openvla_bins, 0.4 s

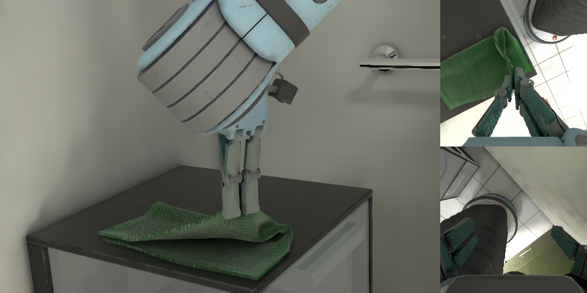R 601 193 927, 6 97 25, 98 -11 19, 120. L 21 66 777, 6 97 25, 45 19 -87, 3. Camera 1227, -6 -97 -25

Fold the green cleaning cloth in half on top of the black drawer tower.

128 128 128 128 128 128 255 128 126 127 128 128 128 0
